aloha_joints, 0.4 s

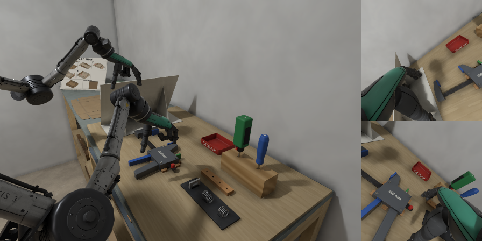R joints 44 23 -46 106 19 -91 48, 517 -58 147, 0 1 -100, 100 0 0, 96, tips 15 -12 123, 23 106 124, 6 106 125, -10 39 70, -21 39 63. L joints 52 39 -24 107 41 -101 30, 534 233 292, 0 0 -100, -100 0 0, 96, tips 15 12 123, 23 -106 124, 6 -106 125, -10 -40 66, -21 -39 60. Torso joints 340. Base. Camera 218 -610 508, 53 75 -40, 82 -58 0
[0.909, 0.677, -0.421, 1.875, 0.722, -1.754, 0.525, 1.00, 0.015, 0.012, 0.123, 0.023, -0.106, 0.124, 0.006, -0.106, 0.125, -0.010, -0.040, 0.066, -0.021, -0.039, 0.060, 0.761, 0.393, -0.800, 1.847, 0.329, -1.597, 0.841, 1.00, 0.015, -0.012, 0.123, 0.023, 0.106, 0.124, 0.006, 0.106, 0.125, -0.010, 0.039, 0.070, -0.021, 0.039, 0.063, 0.340, 0.000, 0.000, 0.000]

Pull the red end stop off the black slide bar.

[0.910, 0.675, -0.422, 1.857, 0.721, -1.745, 0.516, 1.00, 0.015, 0.012, 0.123, 0.023, -0.106, 0.124, 0.005, -0.106, 0.125, -0.010, -0.040, 0.066, -0.021, -0.039, 0.060, 0.767, 0.384, -0.804, 1.827, 0.328, -1.592, 0.837, 1.00, 0.015, -0.012, 0.123, 0.023, 0.106, 0.124, 0.006, 0.106, 0.125, -0.010, 0.040, 0.066, -0.021, 0.039, 0.060, 0.340, 0.023, 0.011, -0.018]
